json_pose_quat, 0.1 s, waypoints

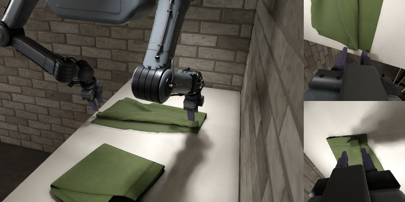R 285 -252 89, 40 0 -92, -92 -1 -40, 40. L 173 169 89, 41 0 -91, -91 -1 -41, 40. Base. Camera -781 -510 658, 83 36 -43, 41 -91 3
{"right": {"position": [0.285, -0.252, 0.089], "rotation": [0.146, -0.695, 0.689, -0.145], "gripper": 0.040}, "left": {"position": [0.173, 0.169, 0.089], "rotation": [0.146, -0.694, 0.689, -0.147], "gripper": 0.040}, "base": [0.000, 0.000, 0.000]}

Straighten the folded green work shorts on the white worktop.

{"right": {"position": [0.306, -0.226, 0.079], "rotation": [0.096, -0.703, 0.698, -0.094], "gripper": 0.037}, "left": {"position": [0.193, 0.172, 0.079], "rotation": [0.094, -0.704, 0.697, -0.099], "gripper": 0.037}}
